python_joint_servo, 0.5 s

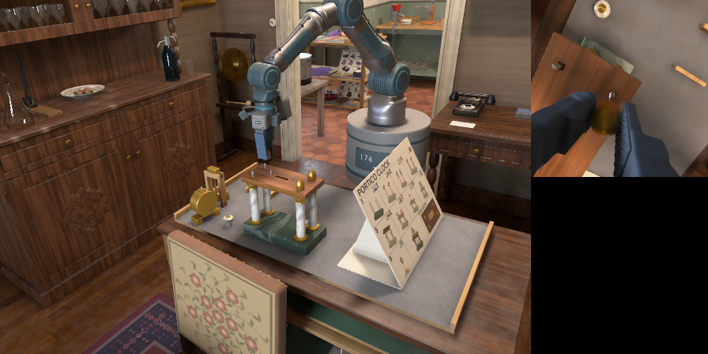R joints 15 40 80 -1 60 -118, 649 -168 270, 0 -1 -100, -97 -23 0, 24. Torso joints 299. Base. Camera 1615 543 796, -71 -54 -45, -58 82 -6
arm.servo_j([0.261, 0.693, 1.394, -0.012, 1.045, -2.053])
arm.gripper.move(0.024)
torso.move(0.299)
base.move(0.000, 0.000, 0.000)

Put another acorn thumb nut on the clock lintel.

arm.servo_j([0.275, 0.727, 1.391, -0.012, 1.013, -2.067])
arm.gripper.move(0.000)
